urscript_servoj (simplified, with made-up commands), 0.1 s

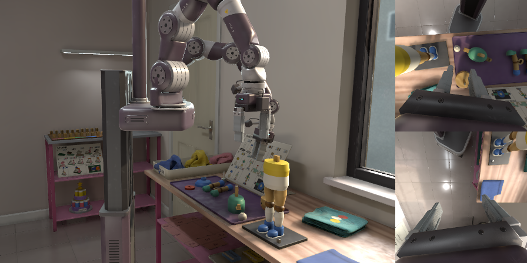R joints 41 10 24 114 0 32 14, 303 -396 441, 0 0 -100, 81 58 0, 94. L joints -14 42 43 65 9 42 17, 429 73 271, -24 -5 -97, -19 98 -1, 38. Torso joints 987. Base. Camera 92 -1397 606, 5 99 -15, 100 -5 1
right: servoj([0.7072, 0.1787, 0.4237, 1.9893, 0.0003, 0.5510, 0.2396])
right: rq_move(0)
left: servoj([-0.2403, 0.7368, 0.7486, 1.1392, 0.1587, 0.7407, 0.2973])
left: rq_move(153)
set_torso([0.987])
set_base([0.000, 0.000, 0.0000])

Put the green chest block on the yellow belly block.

right: servoj([0.7065, 0.1787, 0.4243, 1.9895, -0.0011, 0.5505, 0.2416])
left: servoj([-0.1523, 0.8421, 0.7780, 1.1204, 0.1058, 0.7411, 0.1275])
set_base([0.000, 0.000, 0.0001])
